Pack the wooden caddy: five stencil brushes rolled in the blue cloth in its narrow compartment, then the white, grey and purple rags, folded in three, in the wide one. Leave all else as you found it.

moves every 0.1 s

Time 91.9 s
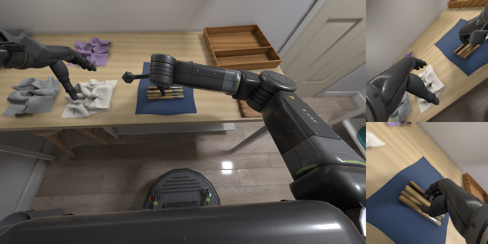C564 R481613343500600500484500599023t515528625i521565626m504566626r488566622l473568610e563574308 L425577321500600500488500401096t515512623i521394624m504394625r487393622l472396602e367546243 E497554

R501496499t500496500i500504500m500503500r500504500l500504500 L504501499t500495501i500505501m500506500r500506500l500504502
R501492499 L506503499t500489501i500511501m500511500r500511500l500508504
R501488500 L510505499500501500500t500489501i500512501m500512500r500512500l500508504
R501486499 L511506499501501500500t500487500i500512500m500512500r500512500
R502484498 L514508499t500488500i500511500m500512500r500512500l501506503
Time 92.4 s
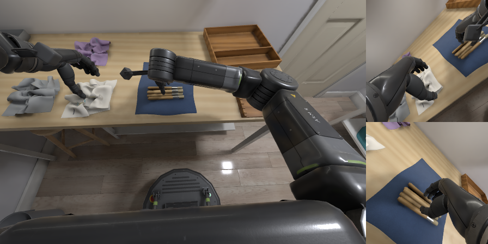C564 R481608343500600500484500599030t515524625i521569626m504569626r487570622l473572610e563572309 L428580321500600501488501401072t515497624i521410626m504409625r488409622l472404607e367547244 E497554

R505484496499499500500 L516510498501501500500t500488500i500511500m500512500r500512500l501510503
R510487493500498500500 L519512498501502500500t500487500i500511500m500512500r500512500l500514502
R515491490 L520514499t500489500i500511500m500512500r500512500l500514501
R520495486501497501500 L522515499501502500500t500490500i500512500m500512500r500512500l500511500
R523499485501497501500 L522515499t500492500i500506500m500505500r500505500l500505500
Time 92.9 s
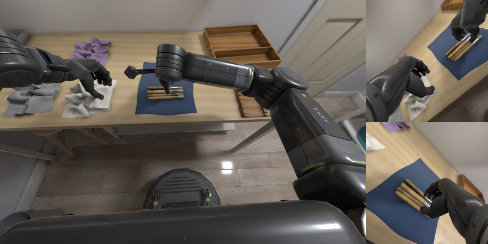C564 R487604339499600501481499598030t515524625i521569626m504569626r487570622l473572610e569571309 L437587321500600502485502401036t515480624i521428626m504428625r488428622l473424609e369549250 E497554

R525500483501496500500e528501495 L523516498501502500500t500498500i500504500m500504500r500504500l500504500
R525501483501496500500e527499494 L523516498501502500500t500497500i500502500l500504500
R525500483501496500500 L523516498501502500500t500496499i500505499m500503499
R524500483501497500500 L523516498501502500500t500499500i500501500m500501500l500501500
R524500483500497500500 L523516499t500499500l500501500
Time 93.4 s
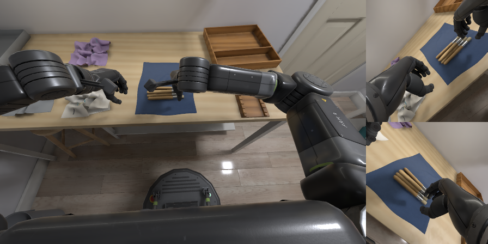C564 R498605331499600503475497597030t515524625i521569626m504569626r487570622l473572610e582572305 L448595321501600503482503402029t515475624i521432625m504431625r488430622l472428609e372552258 E497554

R524500484500497500500 L521515499502501500500t500501500
R523500484501496500500 L520515499502502500500
R521500484501497500500 L517516498e506507512
R518502486501497500500 L513516499e505506510
R516504489500497500500 L509516499e505506508
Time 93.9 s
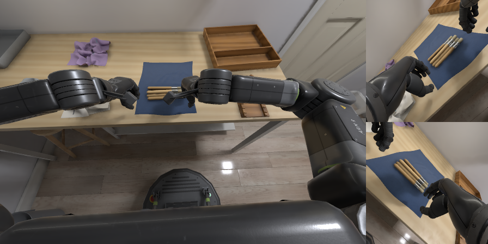C564 R508605324499600505470495595030t515524625i521569626m504569626r487570622l473572610e594573300 L456604321501600505480505402030t515476624i521431626m504431625r488430622l472429609e376556265 E497554

R511508493500498500500 L506515499
R508510495 L504515499
R504512496 L502514499
R502512498 L501513499
R501512499 L501512499
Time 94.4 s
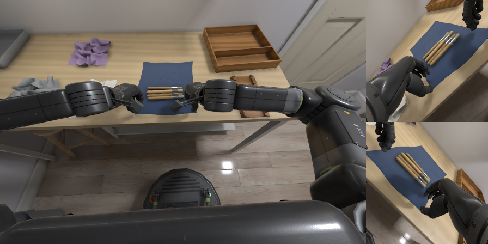C564 R511610322498600504468495595030t515524625i521569626m504569626r487570622l473572610e598575297 L457610321501600505480505402030t515476624i521431626m504431625r488430622l472429609e377559267 E497554

R501511499 L500511500
R501509499 L500508500
R500507499 L500506499
R500505499 L501504499
R500503499 L501504499
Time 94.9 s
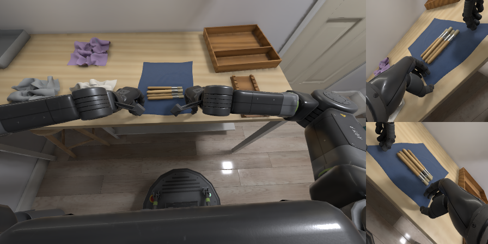C564 R511615322499600504468495595030t515524625i521569626m504569626r487570622l473572610e598578295 L457615321501600505480505402030t515476624i521431626m504431625r488430622l472429609e377562267 E497554

hold
hold
hold
R501501499 L500500499
R500502499501500501500 L500502499500501499500
R500503498 L500503498
